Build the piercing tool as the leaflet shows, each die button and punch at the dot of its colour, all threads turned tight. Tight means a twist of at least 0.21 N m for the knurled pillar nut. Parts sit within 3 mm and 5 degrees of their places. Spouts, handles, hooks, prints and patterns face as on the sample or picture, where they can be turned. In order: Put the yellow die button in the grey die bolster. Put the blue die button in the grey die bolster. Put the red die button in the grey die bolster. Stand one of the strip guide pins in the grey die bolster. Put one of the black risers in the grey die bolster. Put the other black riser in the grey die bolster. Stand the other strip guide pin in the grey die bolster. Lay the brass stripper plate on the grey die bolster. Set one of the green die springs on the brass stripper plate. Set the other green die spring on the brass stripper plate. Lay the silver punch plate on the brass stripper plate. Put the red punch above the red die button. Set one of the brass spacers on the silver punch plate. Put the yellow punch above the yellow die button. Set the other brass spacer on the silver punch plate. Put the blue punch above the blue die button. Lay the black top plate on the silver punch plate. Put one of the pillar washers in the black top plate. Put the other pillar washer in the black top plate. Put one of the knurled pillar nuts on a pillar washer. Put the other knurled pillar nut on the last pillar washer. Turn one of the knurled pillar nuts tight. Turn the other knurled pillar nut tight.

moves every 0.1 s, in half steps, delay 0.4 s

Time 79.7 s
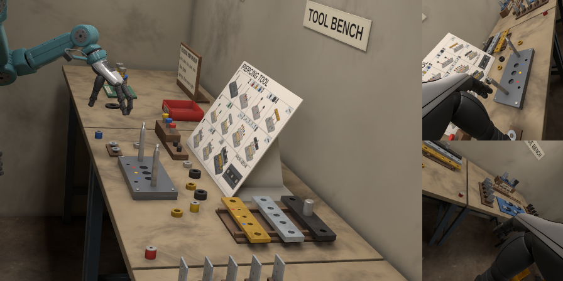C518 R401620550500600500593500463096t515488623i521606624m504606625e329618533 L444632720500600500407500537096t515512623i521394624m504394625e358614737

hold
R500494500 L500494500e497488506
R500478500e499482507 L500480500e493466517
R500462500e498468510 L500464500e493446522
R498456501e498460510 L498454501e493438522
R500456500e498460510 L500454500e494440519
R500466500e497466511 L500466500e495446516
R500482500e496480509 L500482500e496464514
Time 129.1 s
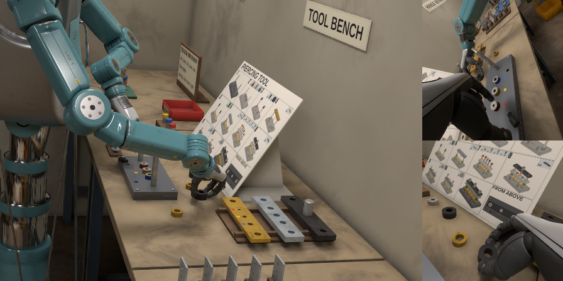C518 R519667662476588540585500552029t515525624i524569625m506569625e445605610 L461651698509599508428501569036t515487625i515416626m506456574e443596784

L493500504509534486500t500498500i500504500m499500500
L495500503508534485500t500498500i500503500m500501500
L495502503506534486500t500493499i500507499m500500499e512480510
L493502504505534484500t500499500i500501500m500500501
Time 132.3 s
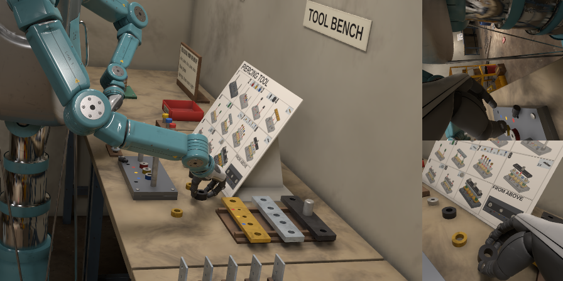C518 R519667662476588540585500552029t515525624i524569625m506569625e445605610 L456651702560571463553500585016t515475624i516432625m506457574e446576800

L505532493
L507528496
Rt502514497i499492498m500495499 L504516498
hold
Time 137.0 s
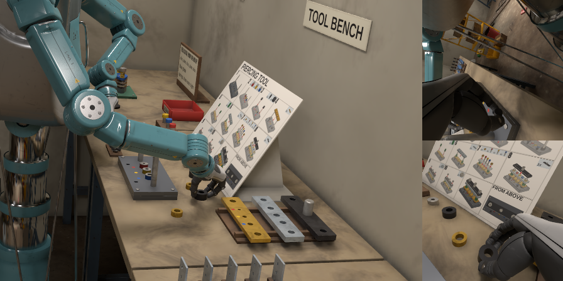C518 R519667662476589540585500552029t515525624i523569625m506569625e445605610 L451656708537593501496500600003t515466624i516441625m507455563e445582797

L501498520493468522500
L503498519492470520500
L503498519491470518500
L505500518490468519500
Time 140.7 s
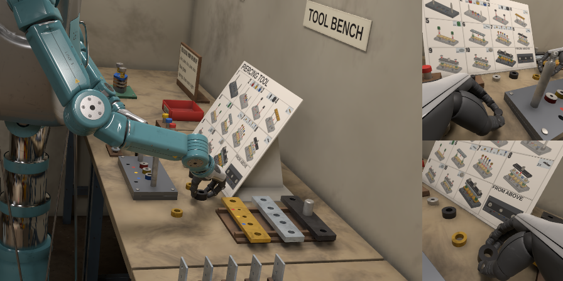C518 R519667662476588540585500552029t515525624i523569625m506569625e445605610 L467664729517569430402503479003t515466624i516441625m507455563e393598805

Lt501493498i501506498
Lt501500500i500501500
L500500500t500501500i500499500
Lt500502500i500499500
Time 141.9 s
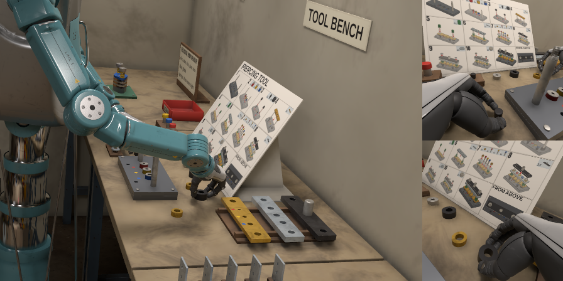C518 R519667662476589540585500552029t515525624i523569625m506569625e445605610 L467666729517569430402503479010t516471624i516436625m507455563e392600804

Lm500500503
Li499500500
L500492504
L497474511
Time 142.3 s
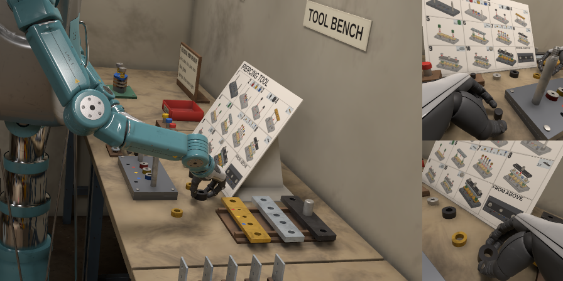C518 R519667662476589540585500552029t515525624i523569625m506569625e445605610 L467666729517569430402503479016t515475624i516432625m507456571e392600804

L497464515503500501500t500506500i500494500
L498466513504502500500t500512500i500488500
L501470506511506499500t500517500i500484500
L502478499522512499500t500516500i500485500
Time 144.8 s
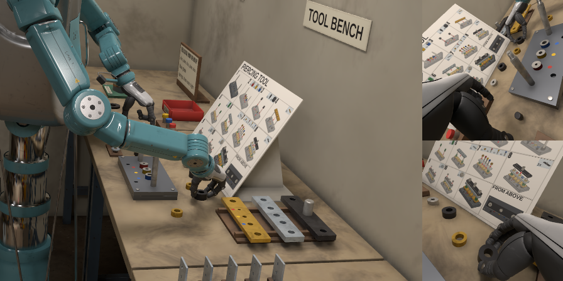C518 R519667662476588540585500552029t515525624i523569625m506569625e445605610 L466647731500600500403500523047t515496624i515411625m507456574e423589808

Lt500512500i506487500m498472544
Lt500513499i506488499m501448544
Lt500509498i503494499m503448527
Li503497499m500462507
Lm500482500
hold
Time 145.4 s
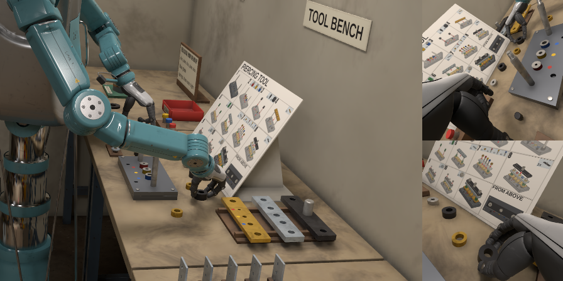C518 R519667662476588540585500552029t515525624i523569625m506569625e445605610 L466647731500600500403500523070t515506625i521398625m506444610e423589808

L500500500500502500500t500498501i500506501m500504500
L502506499500506500500t500492501i500512501m500511500
L502512499500510500500t500489501i500514501m500512500
L502518499500518500500t500487501i500512500m500512500
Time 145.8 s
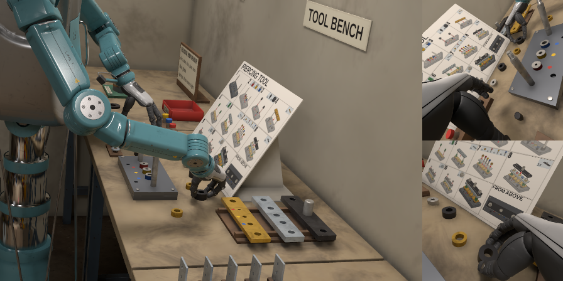C518 R519667662476588540585500552029t515525624i523569625m506569625e445605610 L466647731500600500403500523096t515512623i524394624m506395625e423589808

L502520499500524500500i500512500m500512500
L504520498500524500500t500495499i500511500m500512500
L502520499500522500500t500497498i500512500m500512500
L502516499500516500500t500492499i500512500m500512500
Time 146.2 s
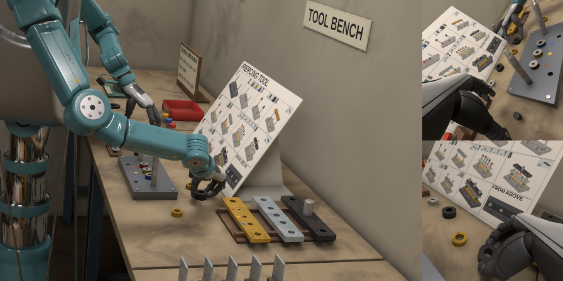C518 R519667662476588540585500552029t515525624i523569625m506569625e445605610 L467649731500600500404500529083t515504624i524408625m506406625e423589808

L502512499499510498500t500490500i500512500m500512500
L502508499500506500500t500488500i500506500m500505500
Lt500489500i500504500m500505500
L500500500t500489500
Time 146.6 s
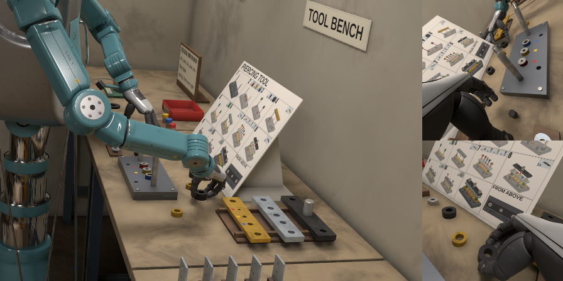C518 R519667662476588540585500552029t515525624i523569625m506569625e445605610 L467654731500600500411500545058t515495625i524422626m506421625e423587809

Lt500499500i500502500m500502500
Lt500496499i500504499m500504499
Lt500496500i500501500m500501500
L500506496t500496500i500501500m500501500
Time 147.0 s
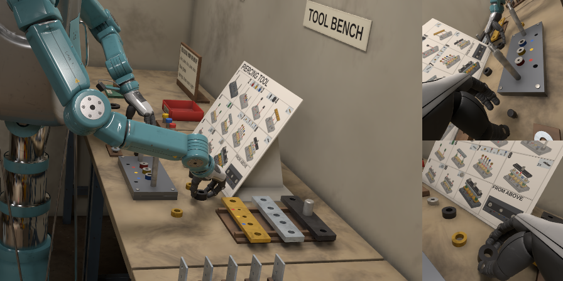C518 R519667662476588540585500552029t515525624i523569625m506569625e445605610 L467655731500600500412500548036t515482624i524431626m506430625e423586810

L501520488t501492499i499502499m500503499
L501530486t500499500i500499500m500499500
L501536486
L501536488t499497501i500503501m500504501
L501530493i500504500m500504500e503512489
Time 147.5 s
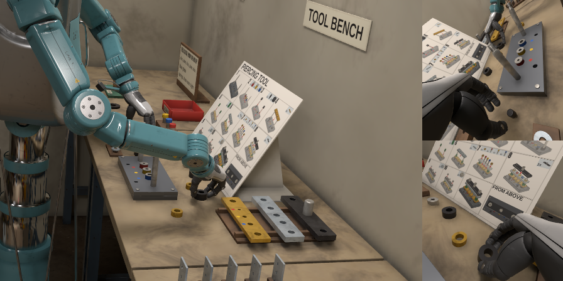C518 R519667662476588540585500552029t515525624i523569625m506569625e445605610 L467655731500600500412500548027t515476624i524434625m506433625e423587809

L501520497t500495500i500505500m500505500
Lt500494500i500506500m500505500
L500502500t500494500m500505500
Lt500495500i500506500m500505500
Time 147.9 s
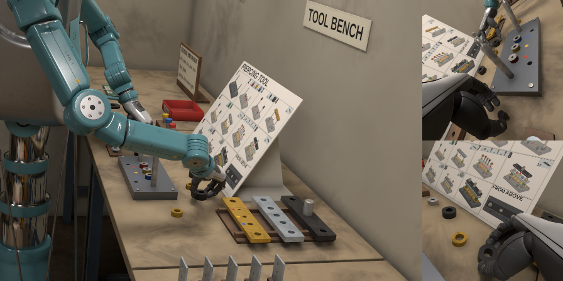C518 R519667662476588540585500552029t515525624i523569625m506569625e445605610 L467662728500600500412500548025t515474624i524434625m506434625e424591806

Lt500499500i500506500m500505500
Lt500494498i500503499m500502499
Lt501489496i499503498m500503497
Lt502484494i498504497m500505496
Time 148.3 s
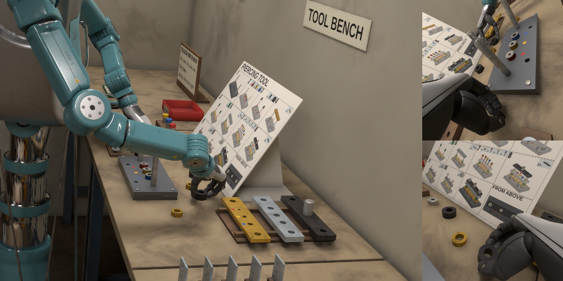C518 R519667662476588540585500552029t515525624i523569625m506569625e445605610 L467665727500600500412500548011t515467625i524441626m506440626e424592805

Lt501486495m500506497
Lt501488496i499507497
hold
L500492500
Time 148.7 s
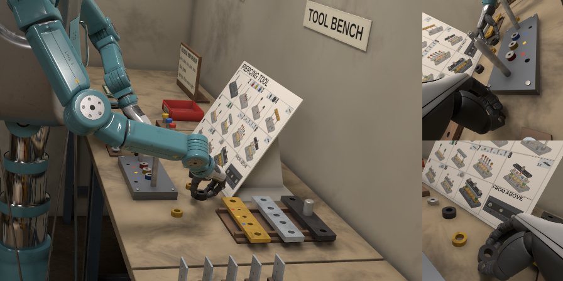C518 R519667662476588540585500552029t515525624i523569625m506569625e445605610 L467665727500600500412500548008t515466625i524443626m506442625e424592805

L500478500
L492470498
L475470491500504500500
L457468478500508500500
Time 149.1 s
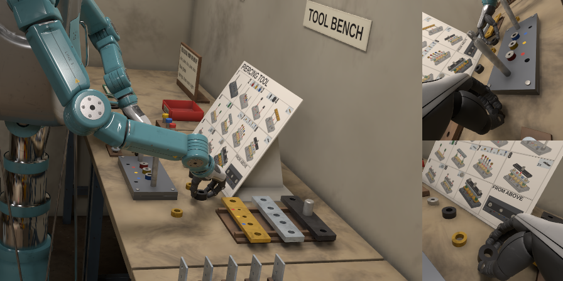C518 R519667662476588540585500552029t515525624i523569625m506569625e445605610 L467665727500600500412500548007t515464624i524442625m507441625e424592805

L443462465500510500500
L443460449500512500500
L453464432498514501500e522526464
Rt500512497i500493498m500497500 L478476421500514500500e538532444
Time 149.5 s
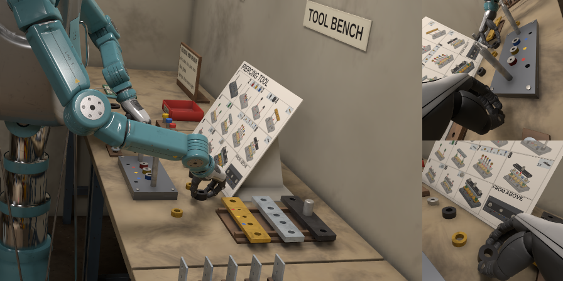C518 R519667662476588540585500552029t515525624i523569625m506569625e445605610 L465660726500600500413500549007t515464624i525442625m507441625e424591806

Rt500513497m500496500 L509492414500514500500e548532429
Rt500514497 L532508420500512500500
L548520436500512500500
Rt501514497 L545524456
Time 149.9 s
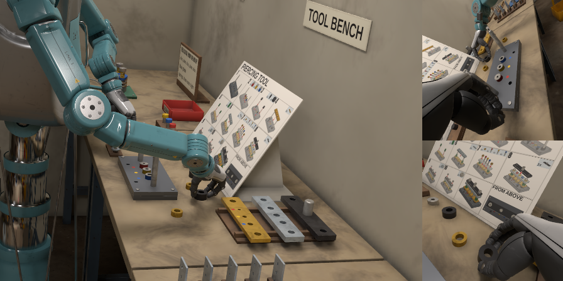C518 R519667662476589540585500552029t515525624i523569625m506569625e445605610 L454652716500600500417500556007t515464624i525443625m507441625e424594802

L530526475498504501500
L515520490
hold
L502502499
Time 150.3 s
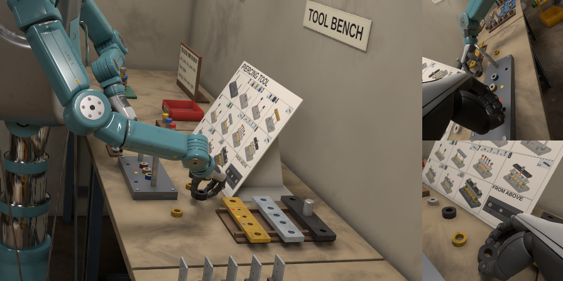C518 R519667662476589540585500552029t515525624i524568625m507569625e445605610 L459653699500600500423500564007t515464624i525443625m507441625e434600788

hold
hold
L500504500
L500508500
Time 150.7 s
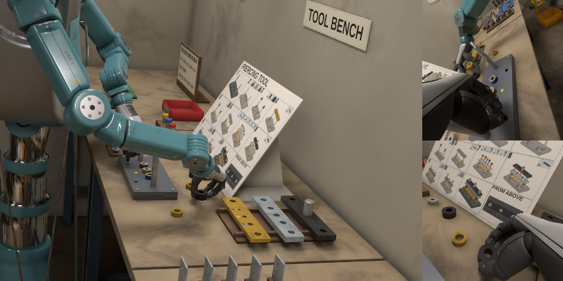C518 R519667662476589540585500552029t515525624i524569625m507569625e445605610 L463657696500600500424500565007t515464624i525443625m507441625e436601785

L500508500
Rt502514497 L501508502
L501508502
L498508501
L499506498
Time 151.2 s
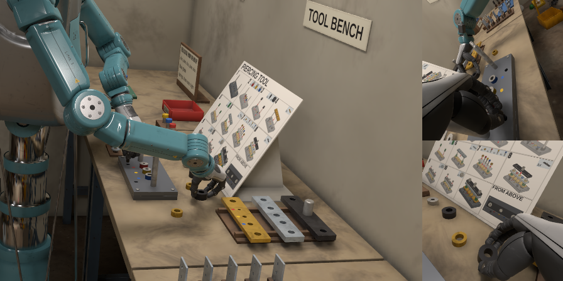C518 R519667662476589540585500552029t515525624i524569625m507569625e445605610 L464657696500600499424500565007t515464624i525443625m507441625e436601785

L500506500
hold
hold
hold
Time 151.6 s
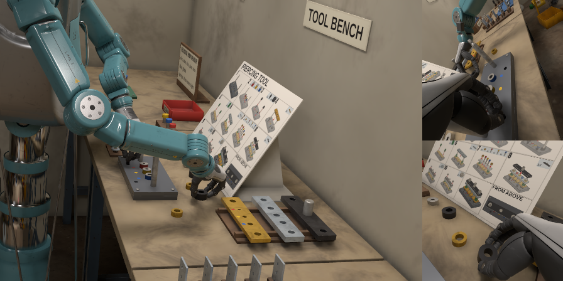C518 R519667662476589540585500552029t515525624i524569625m507569625e445605610 L464659696500600500424500565007t515464624i525443625m507441625e435601785

Lt501494498i499503499m500504498
Lt500499500i500501500m500501500
Lt500501500i500499500m500499500
Lt500501500i500498500m500498500
Lt500502500i500497500m500497500
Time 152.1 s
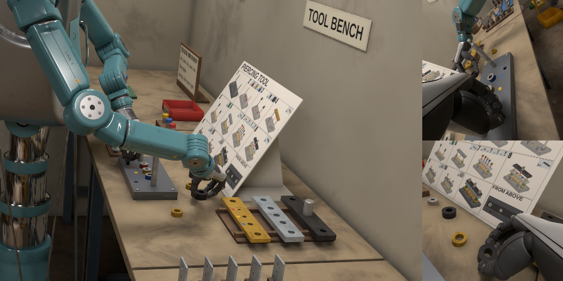C518 R519667662476589540585500552029t515525624i524569625m507569625e445605610 L464659696500600499424501565007t515464624i525443625m507441625e435601785

L500500500
Lm500498500
Lm500499500
Lt500501500i500499500
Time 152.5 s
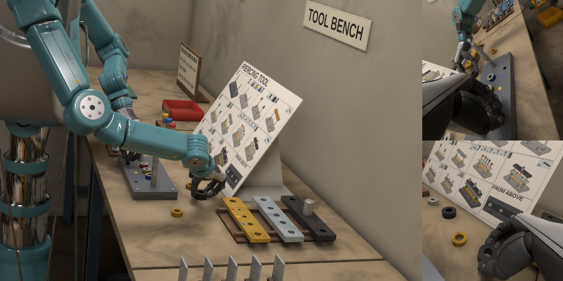C518 R519667662476589540585500552029t515525624i524569625m507569625e445605610 L464660696500600499424500565010t515466624i525441625m507440625e435601785

L500498500i499499500
L502488499i499499500
L502474499t500501500i499499500
L498472501
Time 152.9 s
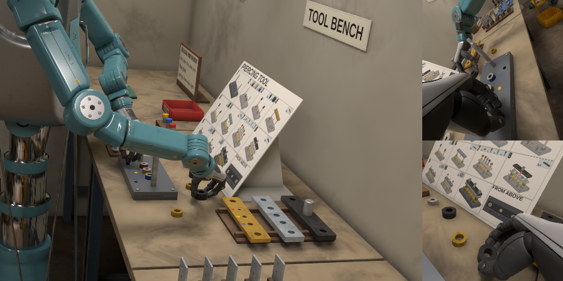C518 R519667662476589540585500552029t515525624i524569625m507569625e445605610 L464660696500600500424500565014t515467624i525439625m507437625e435601785

Rt503514497i498492499m500495499 L491482509t500501500e503492510
L490492512e501492511
L495498507
hold
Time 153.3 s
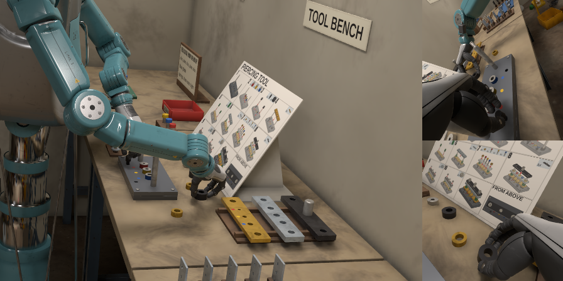C518 R519667662476589540585500552029t515525624i524569625m507569625e445605610 L464656696500600499424500565016t515468624i524438625m507437625e436601785

hold
hold
Rt500514497i499492498 L500500500
hold
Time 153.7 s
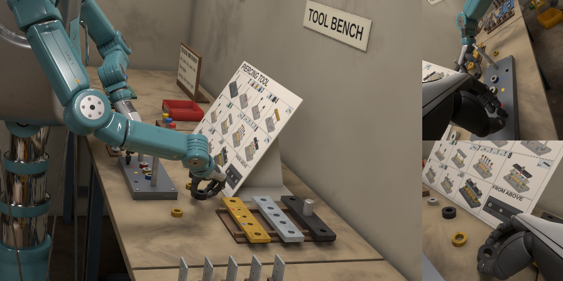C518 R519667662476589540585500552029t517525625i524569626m507569625e445605610 L462654698500600499424500565017t515469624i524437625m507437625e436600787

L498500501
hold
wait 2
L497504504
L494506506
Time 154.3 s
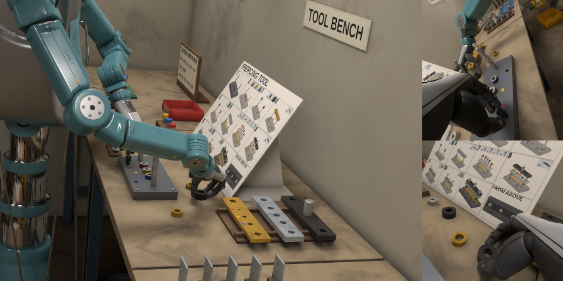C518 R519667662476589540585500552029t516525625i524569626m507569625e445605610 L462654698500600499424500565017t515469624i524437625m507437625e436600787

L494508506
L497510504
L501512502
L501514502
L500518500
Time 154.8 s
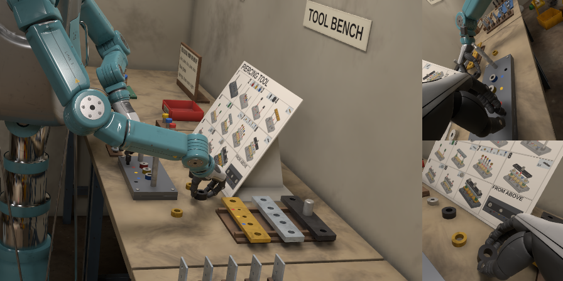C518 R519667662476589540585500552029t516525625i524569626m507569625e445605610 L461655698500600499424500565017t515469624i524437625m507437625e435600788

L499520503m500499501
L498522505i501498501
L498524508i501496501m500497502
L498526508i501495502m500495502
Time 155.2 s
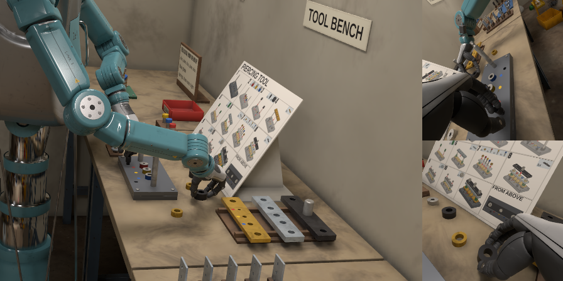C518 R519667662476589540585500552029t516525625i524569626m507569625e445605610 L461657698500600499424501565016t515469624i523439625m507438624e434600788

L498526508i501494502m500495503
Lm500494503
Li501493503m500493503
Li501492503
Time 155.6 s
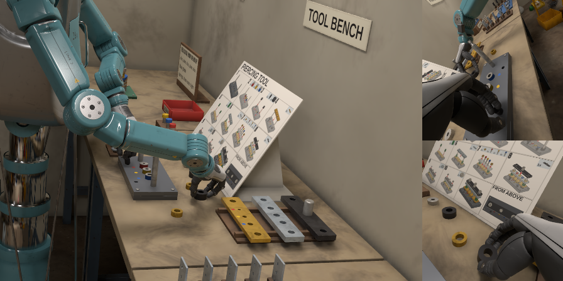C518 R519667662476589540585500552029t516525625i524569626m507569626e445605610 L460659698501600498424502565014t515469624i523441624m506440624e433601788

Li501492503m500493504
Li501492502
L497526506i501492502m500494503
L497526506i502492502
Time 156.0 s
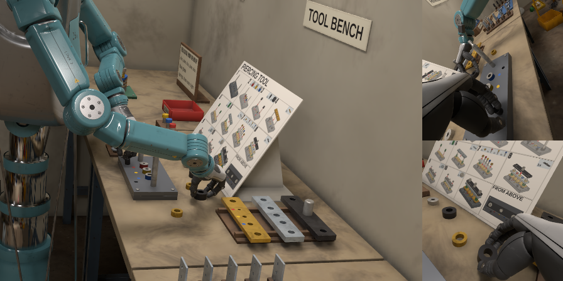C518 R519667662476589540585500552029t516525625i524569626m507569626e445605610 L460659698502600498425503566015t515469624i523440625m506439624e433601788

R500496500 L497524506i502491502m501493503
R496480500 L497516506
R488456499t500511497i499494498m500496498 L497506506i502491502
R478432498t500510498m500497499 L497494504
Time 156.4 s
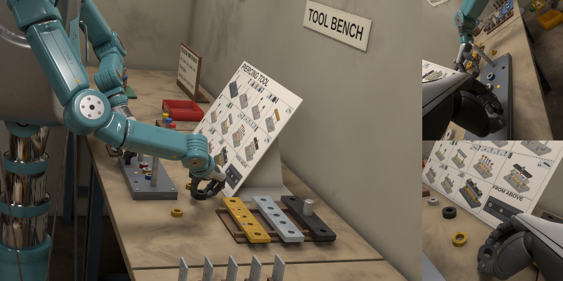C518 R518667662476589540585500552029t516525625i524569626m507569626e445605610 L460659698502600497424503565016t515469624i523439625m506438625e433601788

R467418497t501511497 L505480502t500504500i501490500m500492502
R460412496t501512497i499493498m500495498 L520462499t500510500i499492499m500488500
R454412495t502514496i499492498e472480443 L533450503502498499500t500515500i499491498m500489498e532474501
R451414497t502514497 L549440515i499495499m500494498
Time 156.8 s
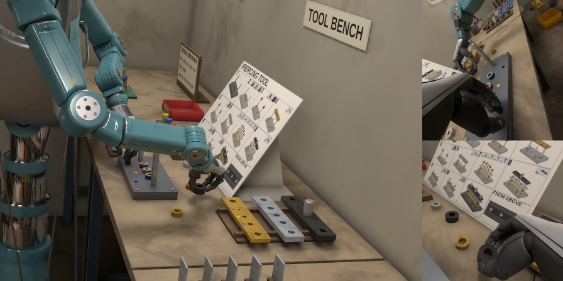C518 R516661662476589540585500552029t515525625i524569625m507570626e444605606 L460658699501600499424501565020t515469624i525433627m507434626e433601788

R444418498 L560434532501496502500
R440422498 L561436551501496502500
R433434497501500502500 L558442567500496500500
R427456495 L554450576500496500500
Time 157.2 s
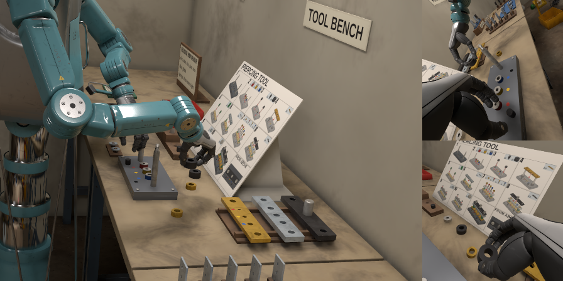C518 R507643661476589539586500552029t515525624i524569625m507570625e437602595 L465650700501600500424501565043t515480624i524422626m507422626e437598789

R432480495 L550456582500496500500
R455504497 L545462589500496500500
R479518500 L541466594500496500500e470438559
R494514501 L537468596500494500500
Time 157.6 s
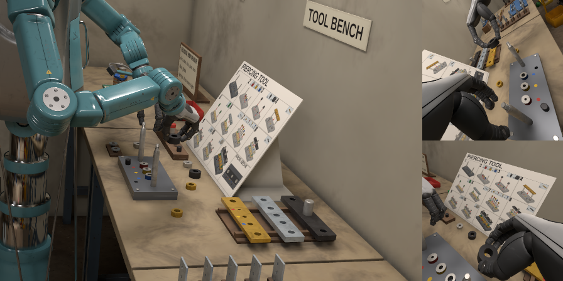C518 R494628660476589540586500551029t515525624i524569625m507570625e431598584 L478636712500600500422500562048t515484624i524421625m507421626e441587797

L533468596
L527470599500496500500
L522470601500496500500
L516472603500496500500
